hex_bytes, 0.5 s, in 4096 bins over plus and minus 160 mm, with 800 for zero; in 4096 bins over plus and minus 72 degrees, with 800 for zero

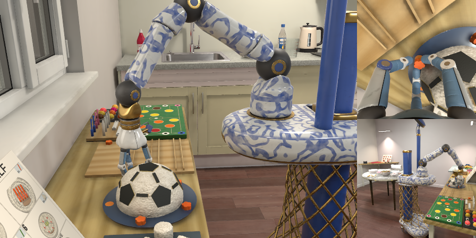R -151 495 991, 0 100 0, 48 0 -88, 24, tips 0 -18 145, 18 10 146, -19 10 146. Base. Camera 536, -1 31 95, 100 2 0

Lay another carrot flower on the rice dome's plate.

7FC8038AD8008007F2EFE800800800800800800800800800800800800
